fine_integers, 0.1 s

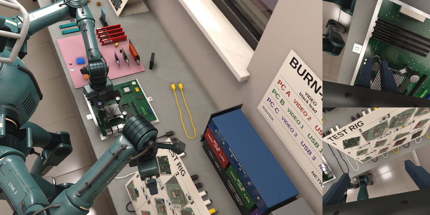R 446 -402 362, 17 -1 -98, -4 -100 0, 110. L 366 71 65, 0 0 -100, 95 30 0, 17. Base. Camera 296 -757 1170, 23 55 -80, 96 -25 11
44562,-40155,36236,31233,-555,2752,11000,36649,7098,6519,18556,25324,24,1703,0,0,0

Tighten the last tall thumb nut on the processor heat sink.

44575,-40103,36243,31228,-546,2754,11000,36702,7135,6424,18533,25343,26,0,-10,2,0
